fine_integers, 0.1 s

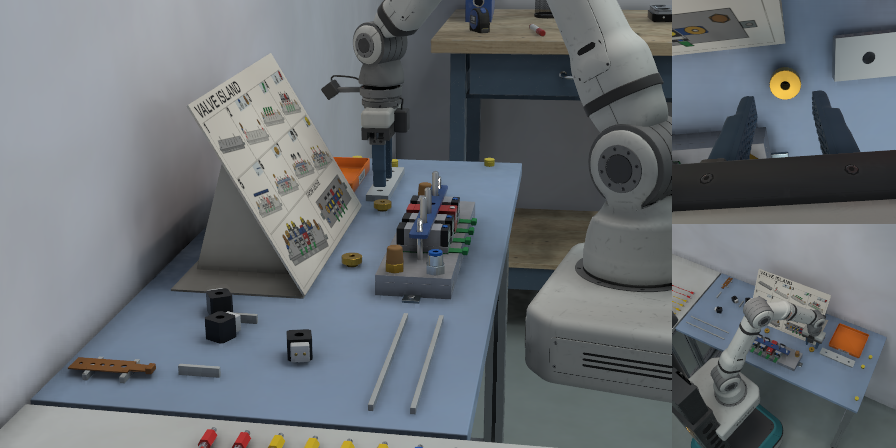R 511 -168 62, -1 0 -100, 20 -98 -1, 44. Camera -177 1516 566, 40 -86 -31, -91 -41 -2
51115,-16787,6186,-31215,-3151,181,4407

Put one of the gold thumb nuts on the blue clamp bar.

51198,-16905,4463,-31202,-3419,88,4407
